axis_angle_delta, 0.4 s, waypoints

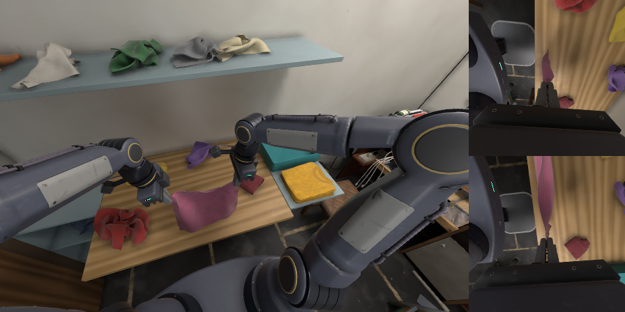R 368 -123 1083, 0 17 -98, 100 -1 0, 2. L 367 107 1082, 0 -17 -98, 100 0 0, 2. Base. Camera 49 -22 1573, 65 -19 -73, -28 -96 0

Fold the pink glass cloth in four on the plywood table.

right position: 0.0 -0.2 -0.1; gripper: 0.0
left position: 0.0 0.2 0.0; rotation: -0.57 0.34 0.75 0.1; gripper: 0.0
base: 0.0 0.0 0.0
